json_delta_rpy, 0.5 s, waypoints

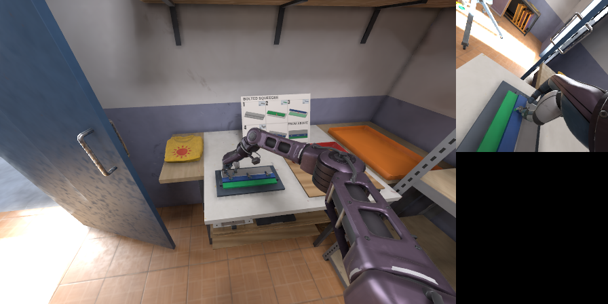R 587 -85 78, 0 0 -100, 19 98 0, 7, tips 13 25 104, 13 53 105, 5 37 63, -8 33 56, -17 33 50. Base. Camera 137 -14 553, 78 -11 -62, -14 -99 0

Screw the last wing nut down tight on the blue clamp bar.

{"arm": {"position": {"x": -1.5, "y": -1.5, "z": -23.8}, "rotation": {"roll": -0.3, "pitch": 0.2, "yaw": -0.3}, "thumb": {"thumb_x": 0.0, "thumb_y": 0.2, "thumb_z": 0.0}, "index": {"index_x": -0.1, "index_y": 0.3, "index_z": 0.0}, "middle": {"middle_x": -0.1, "middle_y": 0.0, "middle_z": 0.2}, "ring": {"ring_x": 0.0, "ring_y": 0.1, "ring_z": 0.2}, "little": {"little_x": 0.2, "little_y": 0.0, "little_z": -0.1}}, "base": {"forward": -0.1, "left": 0.0, "turn_left": 0.0}}
